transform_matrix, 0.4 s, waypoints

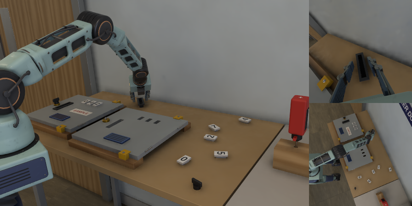R 694 443 40, 33 63 -71, 89 -46 0, 52. Base. Camera -40 -797 533, 52 78 -34, 82 -57 -7
matrix: 0.324 0.888 0.327 0.694 0.627 -0.461 0.628 0.443 0.708 0.002 -0.706 0.040; gripper: 0.052
base: 0.000 0.000 0.000

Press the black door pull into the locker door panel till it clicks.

matrix: 0.312 0.894 0.321 0.694 0.634 -0.448 0.631 0.443 0.708 0.007 -0.706 0.039; gripper: 0.022
